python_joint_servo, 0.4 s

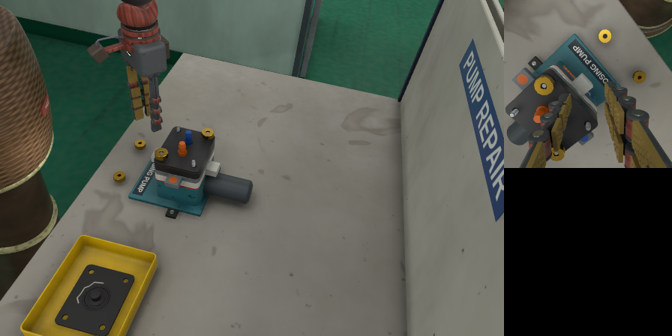R joints 21 7 41 104 1 27 -51, 456 -158 190, 1 0 -100, -49 87 0, 40. Torso joints 365. Camera 524 -852 737, 16 69 -71, 99 -13 10
arm.servo_j([0.361, 0.121, 0.721, 1.817, 0.016, 0.474, -0.891])
arm.gripper.move(0.040)
torso.move(0.365)

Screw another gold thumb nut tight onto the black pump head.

arm.servo_j([0.429, 0.112, 0.834, 1.914, 0.007, 0.285, -1.226])
